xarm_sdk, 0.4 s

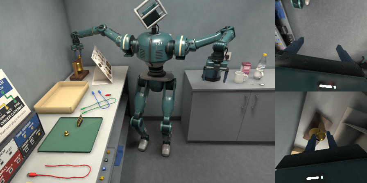R -54 -793 196, 0 -2 -100, -82 58 -1, 35. L 295 454 237, 0 0 -100, 0 100 0, 110. Base. Camera 1426 351 750, -82 -30 -49, -32 95 -4
right.set_servo_cartesian([-53.7, -793.4, 195.7, -179.6, -1.0, -125.1])
right.set_gripper_position(273)
left.set_servo_cartesian([294.8, 454.3, 237.3, 180.0, 0.0, 179.9])
left.set_gripper_position(850)
base.move(0.0, 0.0, 0.0)

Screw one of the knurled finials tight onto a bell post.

right.set_servo_cartesian([-54.3, -792.6, 195.3, -180.2, -0.9, -77.6])
left.set_servo_cartesian([294.8, 454.2, 237.4, 180.0, 0.0, 179.9])
base.move(0.0, -0.1, 0.0)
